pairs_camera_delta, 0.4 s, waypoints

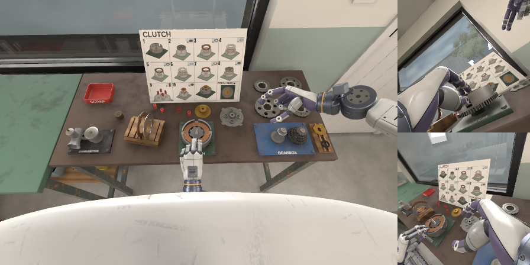R 230 -73 596, -74 49 46, -28 -85 45, 65, tips 15 7 125, 24 87 126, 6 87 126, -10 40 66, -21 39 60. L -7 42 689, 1 -66 75, 3 75 66, 4, tips 15 -36 124, 24 -55 126, 6 -56 125, -10 -43 56, -22 -42 51. Base. Head -1 62. Camera 691, 0 -47 -88

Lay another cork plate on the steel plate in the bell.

R: position x=+0 y=+0 z=+0 grip=+1 thumb thumb_x=+0 thumb_y=+0 thumb_z=+0 index index_x=+0 index_y=+0 index_z=+0 middle middle_x=+0 middle_y=+1 middle_z=+0 ring ring_x=+0 ring_y=+0 ring_z=+0 little little_x=+0 little_y=+0 little_z=+0 | L: position x=+1 y=+17 z=-11 grip=+9 thumb thumb_x=+1 thumb_y=+5 thumb_z=+0 index index_x=+0 index_y=-6 index_z=+0 middle middle_x=+0 middle_y=-5 middle_z=+0 ring ring_x=+0 ring_y=+2 ring_z=+6 little little_x=+1 little_y=+2 little_z=+5
